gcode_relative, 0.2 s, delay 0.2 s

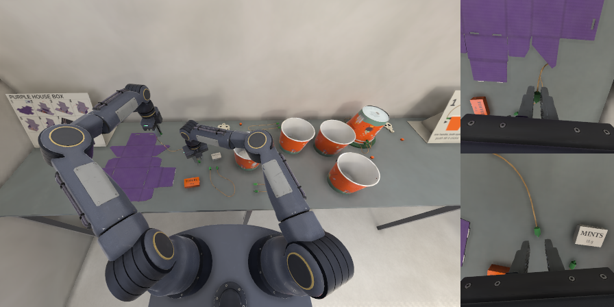R 528 169 47, 0 0 -100, 48 -88 0, 25. L 603 359 173, 0 0 -100, 100 0 0, 10. Base. Head 0 54. Camera 47 3 777, 58 0 -81, 0 -100 0

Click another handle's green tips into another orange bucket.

T1 G91 G1 X3.4 Y1.9 Z-5.5 A0.0 B0.0 C0.8 S24.7
T2 G91 G1 X0.0 Y0.0 Z0.0 A0.0 B0.0 C0.0 S0.0
